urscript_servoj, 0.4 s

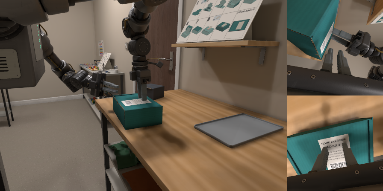R joints 106 4 -114 99 -65 8 9, 505 -46 99, 7 0 -100, -8 -100 0, 36. L joints 32 44 -86 137 28 -31 -55, 410 43 124, 63 -76 -14, 17 -3 98, 12. Torso joints 698. Base. Camera 200 -706 297, 41 87 -26, 90 -43 0
servoj([1.8462, 0.0723, -1.9936, 1.7318, -1.1418, 0.1423, 0.1523]) # right
rq_move(172) # right
servoj([0.5623, 0.7715, -1.5034, 2.3987, 0.4868, -0.5408, -0.9624]) # left
rq_move(227) # left
set_torso([0.698])
set_base([0.000, 0.000, 0.0000])

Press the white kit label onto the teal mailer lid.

servoj([1.8330, 0.0658, -2.0073, 1.7782, -1.1236, 0.1076, 0.2007]) # right
servoj([0.7304, 1.0984, -1.5101, 2.3503, 0.2735, -0.1921, -0.6220]) # left
rq_move(210) # left
set_base([0.000, 0.000, 0.0001])
